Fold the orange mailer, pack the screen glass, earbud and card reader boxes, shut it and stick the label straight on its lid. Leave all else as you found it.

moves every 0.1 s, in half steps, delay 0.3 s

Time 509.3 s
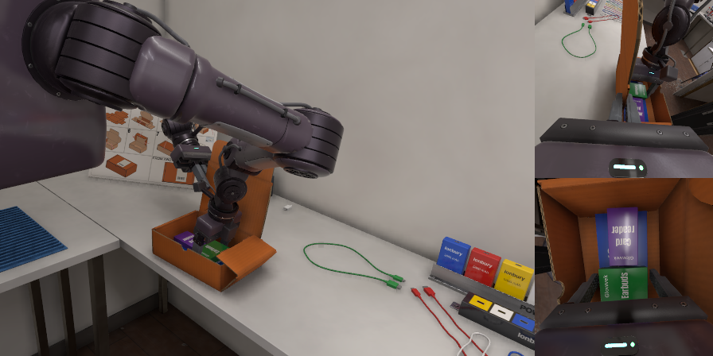C522 R479645478479597515559500581094e523547406 L476613507552555435435476428006e377547517

R500482498
R500464498500500500497
R501444496
R501426494500502502500e518464494
R501422494501510504497
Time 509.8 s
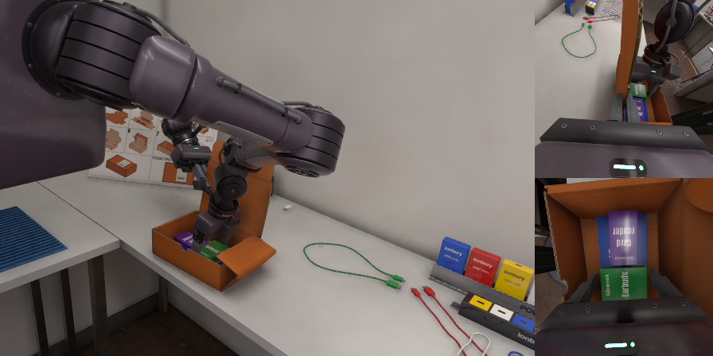C522 R479643478479597515559500581094e523546406 L476613507552555435435476428006e377547517

R500430492502518509497
R502446490503524513497
R506458489504528517497
R510466484504532519497
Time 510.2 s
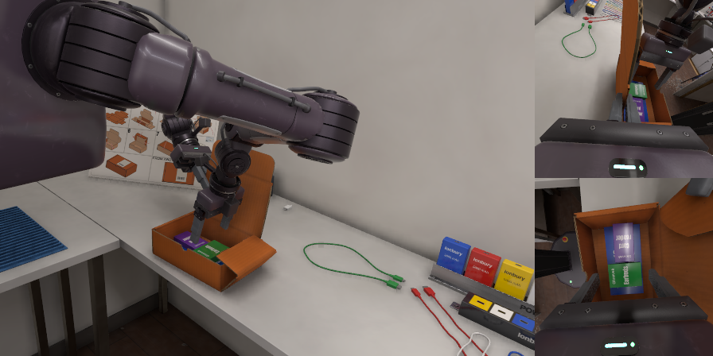C522 R480626477477596518565501576088e528539401 L476613507552555435435476428006e377547517

R515472479504534517497
R518478475504532517497
R522486472504532517497
R525492469504532517497
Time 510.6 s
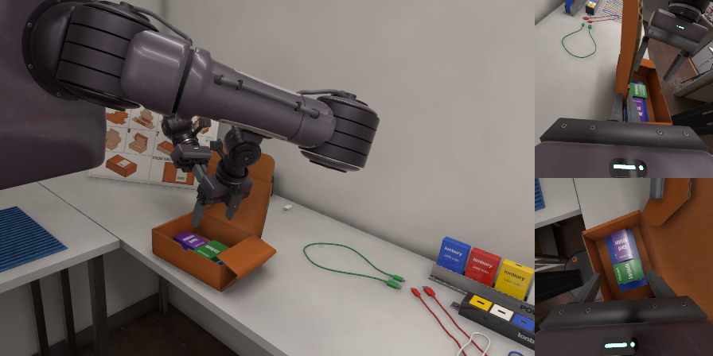C522 R481618475471592526579508561082e531539392 L476613507552555435435476428006e377547517

R525496469504532517497
R525496471504532517497
R525496471504532517497
R525496471504532517497
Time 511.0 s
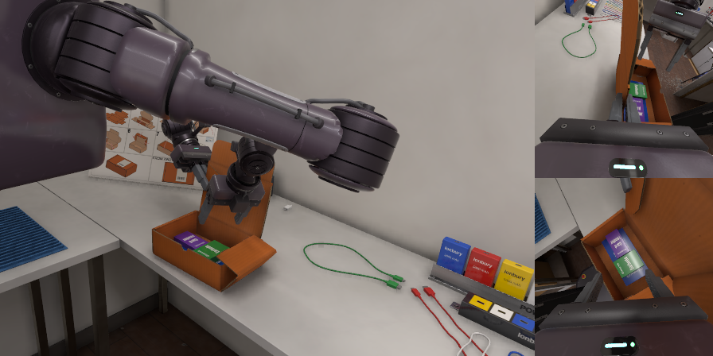C522 R487616468467587537590517540076e532539376 L476613507552555435435476428006e377547517

R525496471504532517497
R525500471504532517497
R527500471504532517500
R530504476505532515500
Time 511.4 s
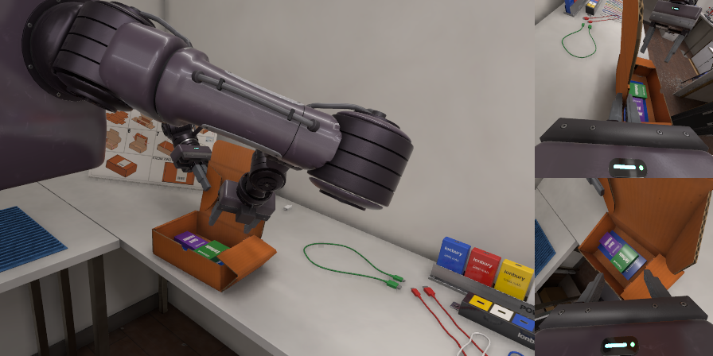C522 R493615462467581548594529517070e531537360 L476613507552555435435476428006e377547517

R529508480505532515500
R530512484504532517500
R531516488504532517500
R530520494504532517500
